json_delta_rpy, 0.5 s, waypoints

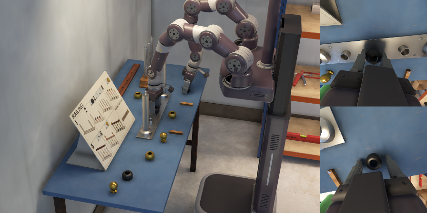R 354 -210 19, 20 -2 -98, -9 -100 0, 70. L 469 70 38, -2 0 -100, -29 -96 0, 45. Base. Camera -27 2129 1415, 19 -82 -54, -97 -23 1

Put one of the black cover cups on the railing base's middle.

{"right": {"position": {"x": 0.3, "y": 0.3, "z": 0.2}, "rotation": {"roll": 0.0, "pitch": -0.1, "yaw": 0.0}}, "left": {"position": {"x": -0.4, "y": 0.3, "z": -14.6}, "rotation": {"roll": 0.0, "pitch": -0.1, "yaw": 0.0}, "grip": 0.38}, "base": {"forward": 0.1, "left": 0.0, "turn_left": 0.0}}
